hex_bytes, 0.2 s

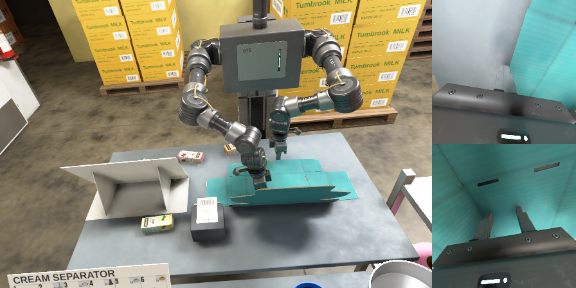R 116 889 747, 21 98 -1, 1 0 100, 49. L 209 884 951, 1 100 5, -1 5 -100, 0. Base. Camera 1685, -6 63 77, 100 9 0

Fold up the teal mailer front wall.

8008008008008008008C180482F73B7F67B8804FFF800800800
